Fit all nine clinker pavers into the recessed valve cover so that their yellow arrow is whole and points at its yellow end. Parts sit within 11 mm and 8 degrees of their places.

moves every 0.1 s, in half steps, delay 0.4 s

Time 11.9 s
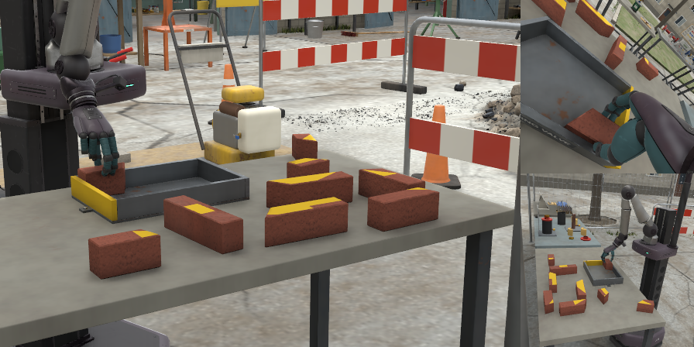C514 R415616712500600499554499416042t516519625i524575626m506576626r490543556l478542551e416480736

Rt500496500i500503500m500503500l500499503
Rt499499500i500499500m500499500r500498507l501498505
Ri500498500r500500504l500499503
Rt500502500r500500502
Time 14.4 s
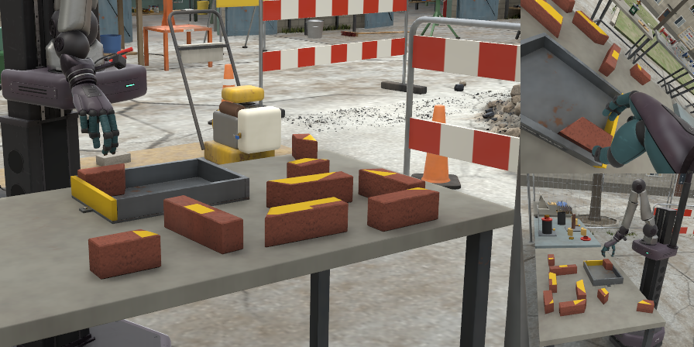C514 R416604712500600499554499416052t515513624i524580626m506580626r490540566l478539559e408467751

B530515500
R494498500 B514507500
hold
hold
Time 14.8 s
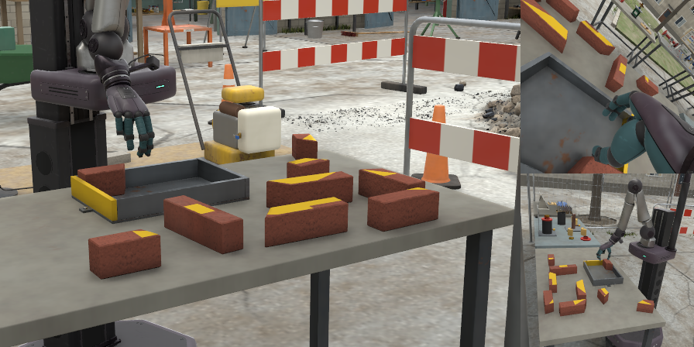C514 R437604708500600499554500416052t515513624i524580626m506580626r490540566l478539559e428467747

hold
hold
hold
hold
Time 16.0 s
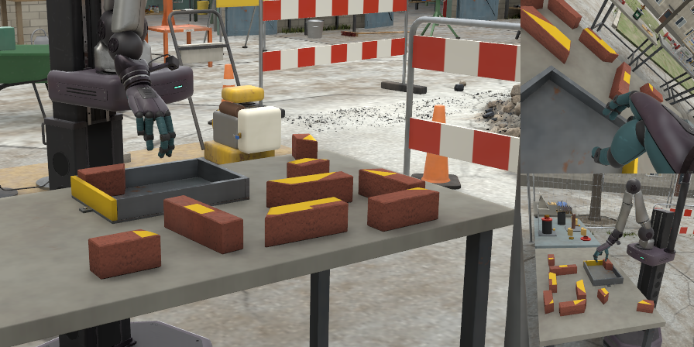C514 R446604706500600499555500417057t515511624i524583626m506583626r490540566l478539559e436467746

R541498400500426500500
R543500400500424500500
R541500400500424500500
R543500402500422500500
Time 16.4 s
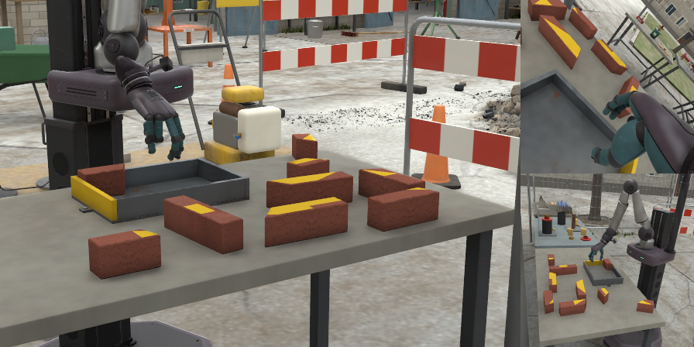C514 R451603696500600499575500433058t515510624i524583626m506583626r490540566l478539559e433468741

R541500402500422500500
R541500402500422500500
R541500402500424500500
R543502400500424500500
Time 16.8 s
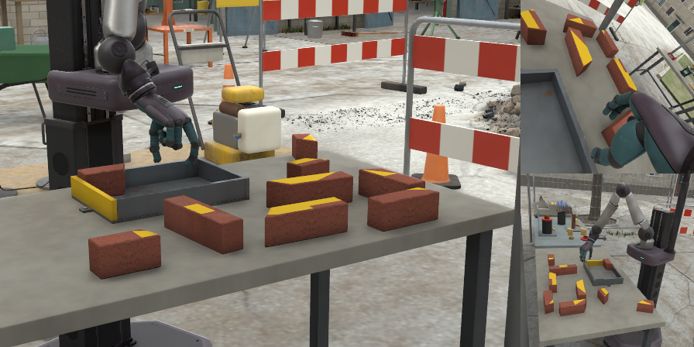C514 R458603679500600499595499470058t515510624i524583626m506583626r490540566l478539559e433475730

R544508399498426501500
R542524404498428501500
R539540414498434501500
R530544435500448500500
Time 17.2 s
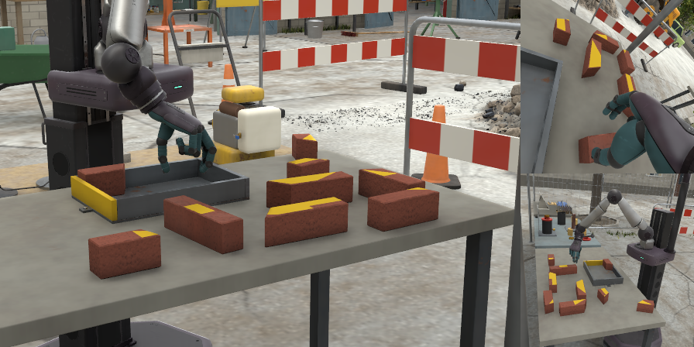C514 R465603662500600500599500514058t515510624i524583626m506583626r490540566l478539559e438487717

R521538453500464500500
R510522475
R505510490497492499500
hold
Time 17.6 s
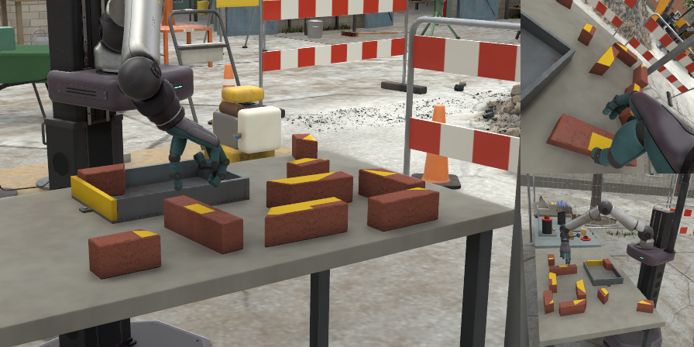C514 R472608647500600500586500552058t515510624i524583626m506583626r490540566l478539559e443507705

hold
hold
hold
hold
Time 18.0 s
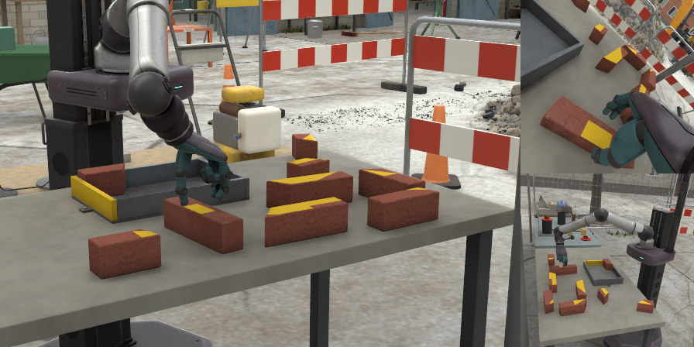C514 R474612642500600500579500562058t515510624i524583626m506583626r490540566l478539559e444520699

R499496503
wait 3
R500510504
R501520504
R501532504
R501534502
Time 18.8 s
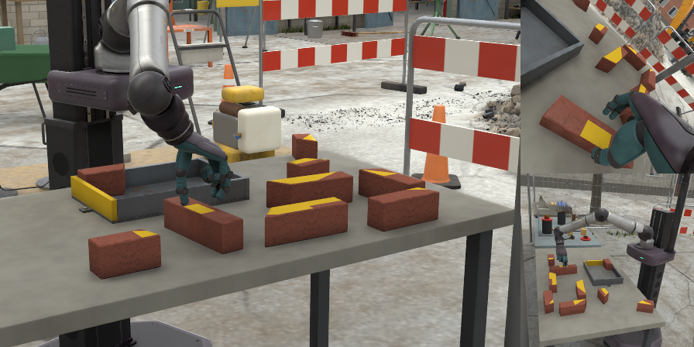C514 R474612642500600500579500561058t515510624i524583626m506583626r490540566l478539559e444520699

R499528503
R499516503500500500500t500506500i500494500m500494500
R499508503t500512500i500488500m500488500
R499504503t500512500i500488500m500487500
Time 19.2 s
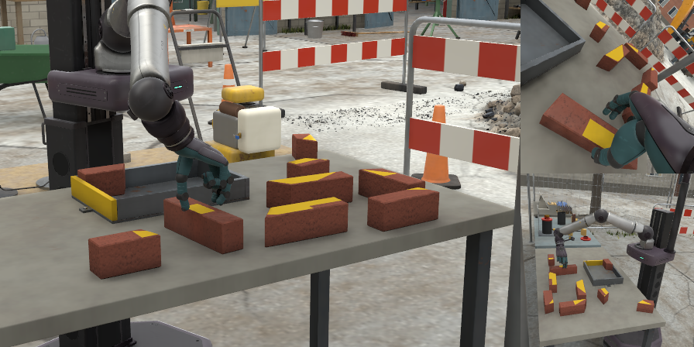C514 R474615642500600500579500561058t515510624i524583626m506583626r490540566l478539559e444521699

Rt500507500i500494500m500496500
Rt501511498i499494499m500494498r500500499l501500499
Rt502525494i498489497m499489495r500500497l501500497
Rt503535489i498483495m499483493
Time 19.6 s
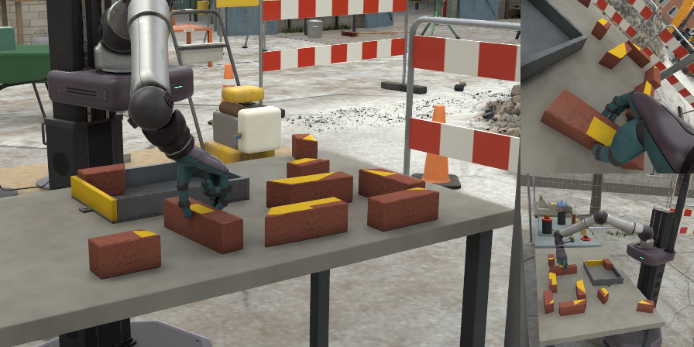C514 R474619642500600500579500562045t515516625i524576626m507576626r490540566l478539559e444524698

Rt503534490m499484494r500500497l501500497
Rt503535489i498481495m499482494r500500497l501500498
Ri498481496l500500498
Rr500500497l500500498
hold
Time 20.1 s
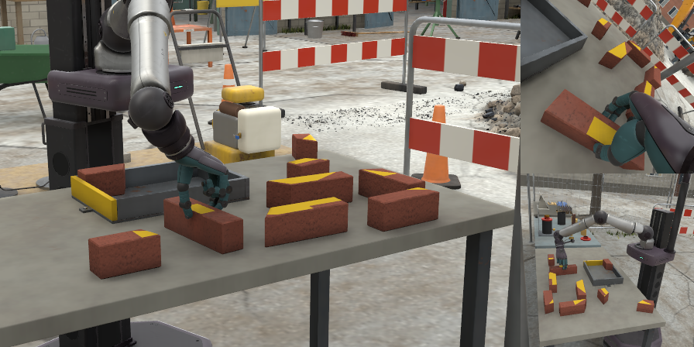C514 R474619642500600500579500562042t515518624i524575625m506575625r490540563l479540557e444524698

Rr500501497l500501498
R501494502
R501482502
R500458506r500501499l500501498
R499424515
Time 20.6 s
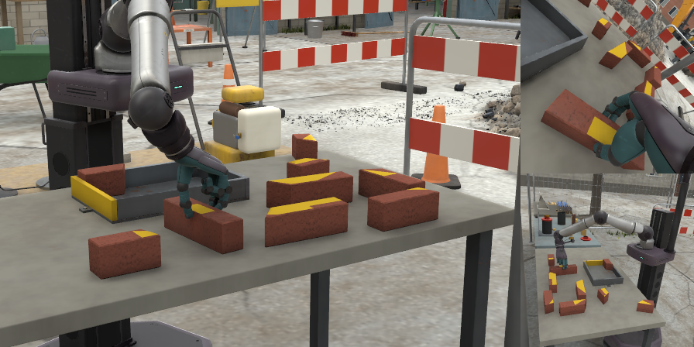C514 R474619643500600500579500562042t515518624i523575625m506575625r490540559l479540554e444524698

R499398541e499402537
R496388579499502498500m500482494r500501499
R496410617500504500500
R496438645
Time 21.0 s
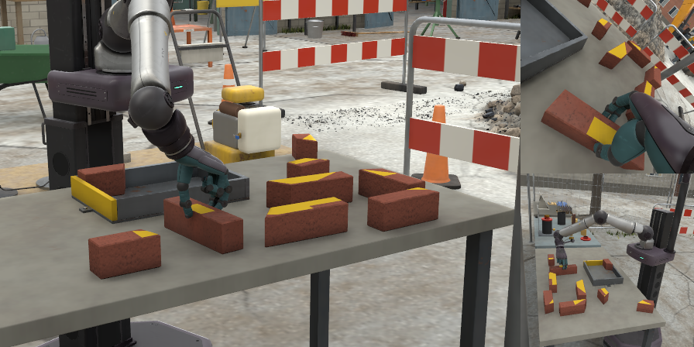C514 R474618643499600500579500562042t515518624i523575626m506575625r490541557l478541552e445523699

R497466662500504500500r499502499
R495482669502504499500e497398585
R494488672502506499500e490408583
R494490672e487418582
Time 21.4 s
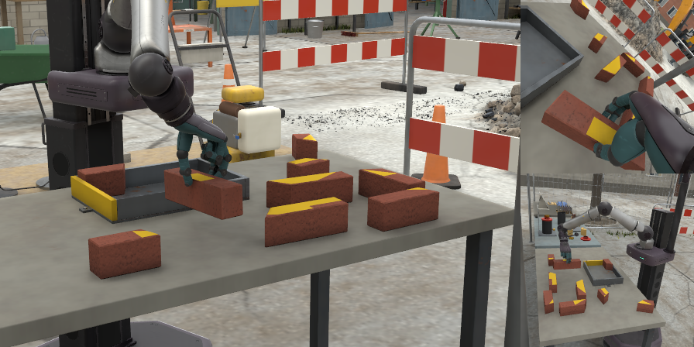C514 R474603652500600500579500561042t515518624i523575626m506575625r490542556l478541551e445505707

R494492672501506502500e485426583
R493492670
R494492667500506500500
R493490659
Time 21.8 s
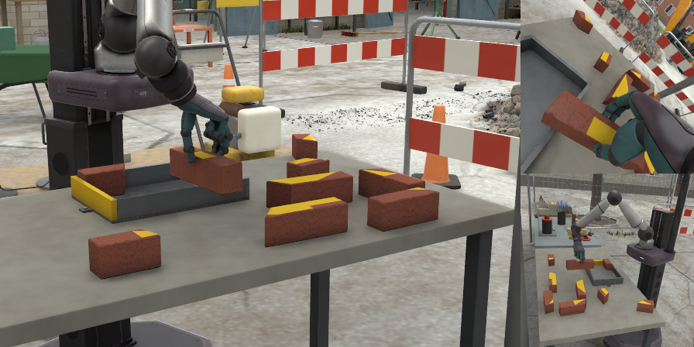C514 R473600679500600500581500559042t515518624i523575626m506575625r490543556l478542551e445486721

R493492638502504499500
R494492605
R496492566
hold
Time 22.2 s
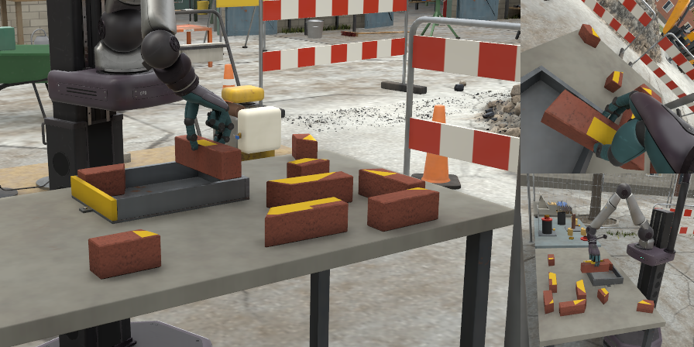C514 R473600706500600500583500556042t515518624i523575626m506575625r490543556l478542551e442475734

R498492511500500500500
hold
hold
hold
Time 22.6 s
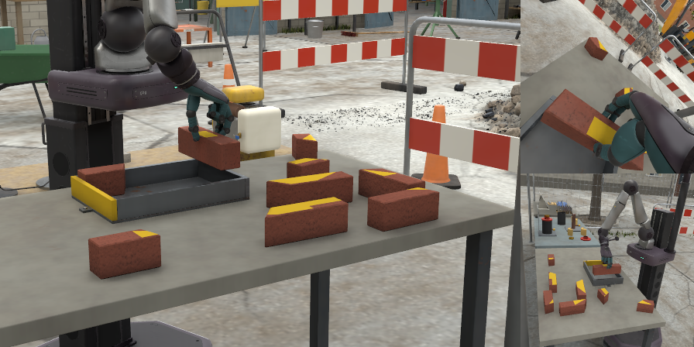C514 R472600726500600500584500555042t515518625i523575626m506575625r490543556l478542551e440469743

hold
hold
hold
hold
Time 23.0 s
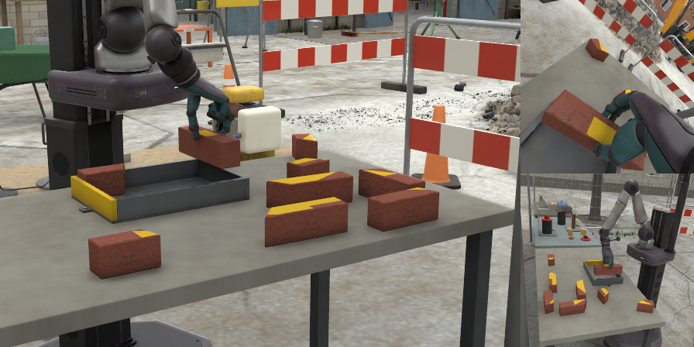C514 R472600727500600500584500555042t515518625i523575626m506575625r490543556l478542551e440469744

R496498500
R496504500498502501500
R497516499
R498526501
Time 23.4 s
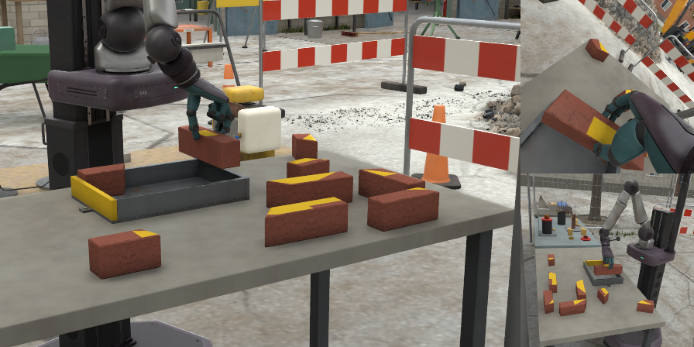C514 R472600727500600500584500555042t515518625i523575626m506575625r490543556l478542551e440469744

R498536501
R498544501
R501544502
R501544504
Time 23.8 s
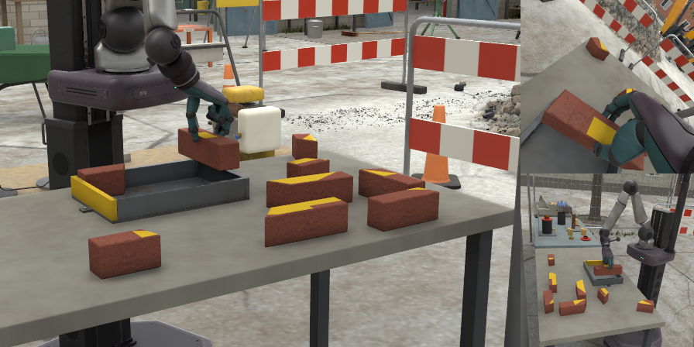C514 R472601727500600500584500554042t515518625i523575626m506575625r490543556l478542551e440470743

R501536504
R501528504
R501516502
R501516502t501527493i499486497m500486496
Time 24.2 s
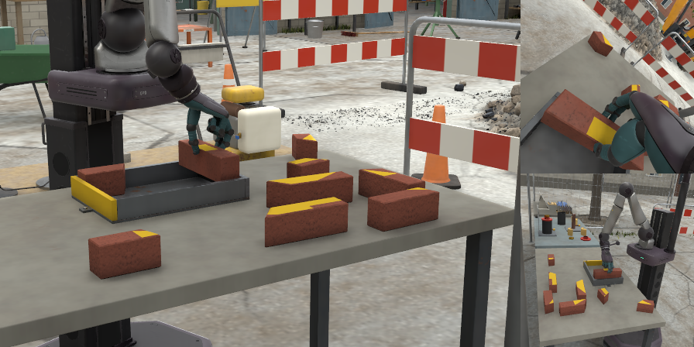C514 R472609727499600500584501554042t515518625i523575626m506575625r490543556l478542551e444474736

R501510502t500509499i500495499m500495499
Rt500499500i500501500m500501500
Rt500497500i500504500m500503500
R499498503t500496500i500505500m500505500
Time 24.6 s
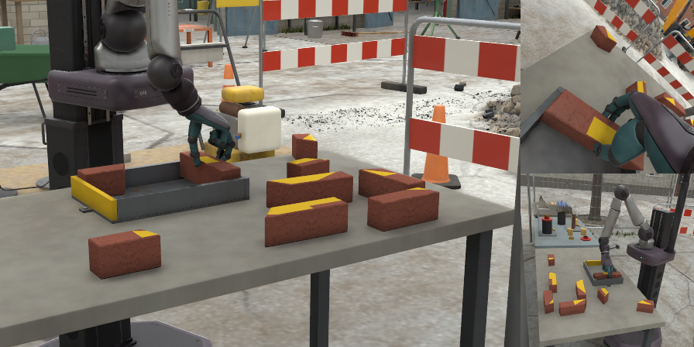C514 R472616727499600500584501554042t515518625i523575626m506575625r490543556l478542551e446479730

Rt501495500i500506500m500507500r500498504l500499504
Rt501497500i500502500m500503500r500499503l500499503
R496498501t501500500r500498507l501498505
Rt500502500r500499504l500500503
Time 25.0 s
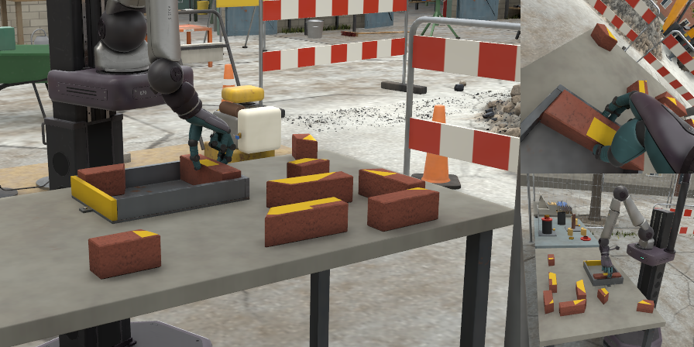C514 R473617727500600500584501554047t514515625i524576626m506577626r490543556l478542551e446480729

Rm500499500r500500504l500500503
Rr500500502l500500502
R498492501r500500502
R498476501r500500502l501500501
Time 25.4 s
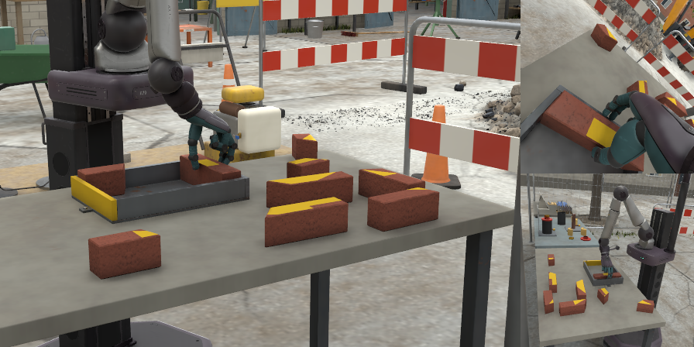C514 R473617727500600500584501554055t515511625i524581626m506581626r490542560l478540554e446480729

R504460500t500497500i500503500m500503500r500500502l501500501
R512448498r500499501l501500501
R536444493r500499501
R569442484l500499501e502476544
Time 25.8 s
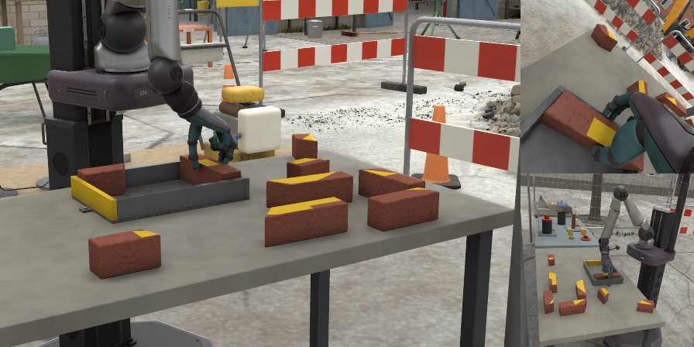C514 R473616727500600500584501554053t515513625i524580626m506581626r490541564l478540558e446480729

R603452477500498500500
R628468470
R640486467
R646496467501498497500
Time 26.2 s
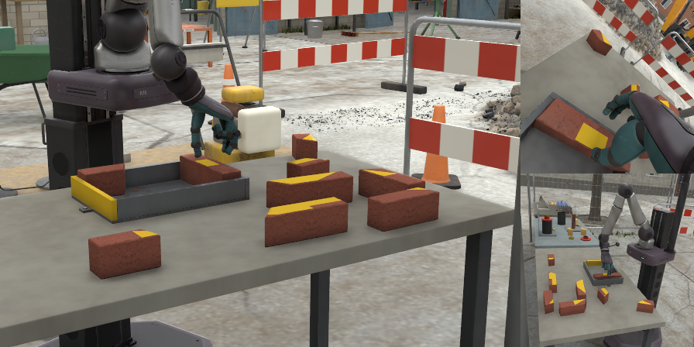C514 R476608726500600499584501554058t515510625i524583626m506583626r490540566l479540559e445475736

R647498469501498497500
R647498469499498498500
R646498467
R648498466499498498500e569558490
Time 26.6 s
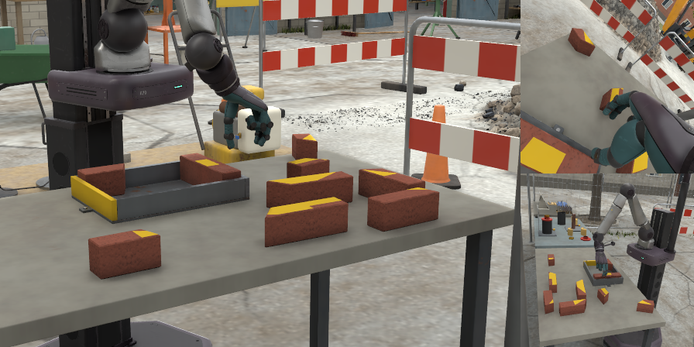C514 R496604721499600500584501555059t515510625i524583626m506583626r490540566l478539560e450475740

R648498466499498498500e568564488
R646498467
R646500467499498498500
R646504467
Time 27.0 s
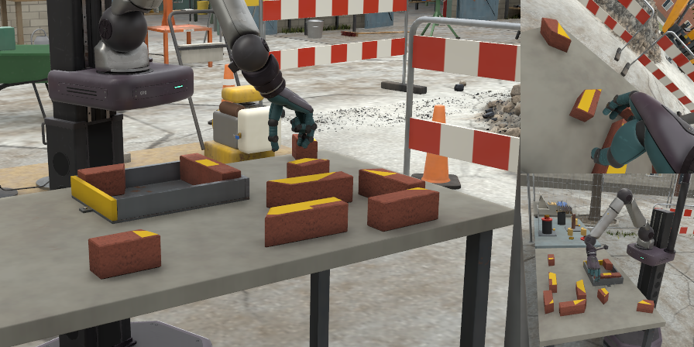C514 R521604716499600500583501556059t515510625i524583626m506583626r490540566l478539560e462482739

R643516466499498498500
R641532466
R622542472
R594544476
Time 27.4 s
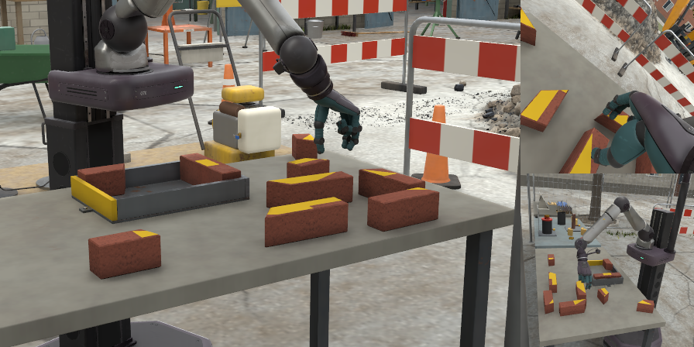C514 R545604710499600500582500557059t515510625i524583626m506583626r490540566l478539560e474493737

R559532486
R529516491499500498500
hold
hold
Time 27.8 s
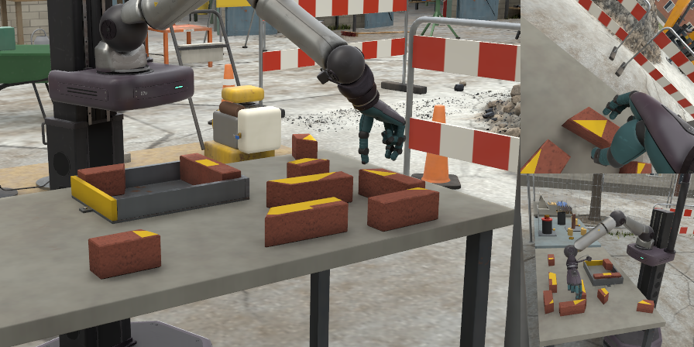C514 R568609705499600500582501557059t515510625i524583626m506583626r490540566l478539560e486512735

hold
hold
hold
hold
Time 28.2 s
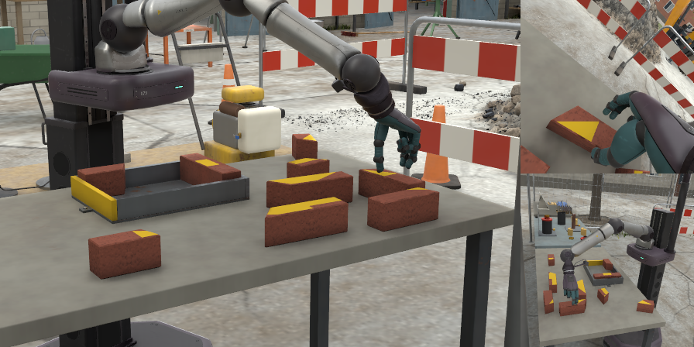C514 R573612703500600500582500558059t515510625i524583626m506583626r490540566l478539560e490523734

R496498500
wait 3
R498508501
R498520501500498500500
R497532503
R496534501e500526489
R496526501
R497516499t500506500i500494500m500494500
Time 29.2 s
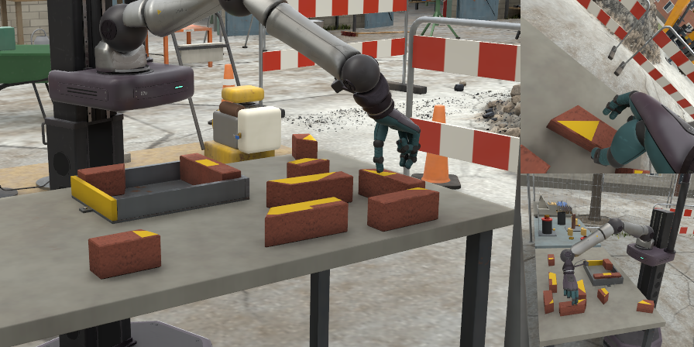C514 R573612703500600500582500557059t515510625i524583626m506583626r490540566l478539560e490523734

Rt500512500i500488500m500488500
R498502501i500488500m500487500
Rt500511500i500501500m500500499
Rt500507498i499496499m500496498r500500499
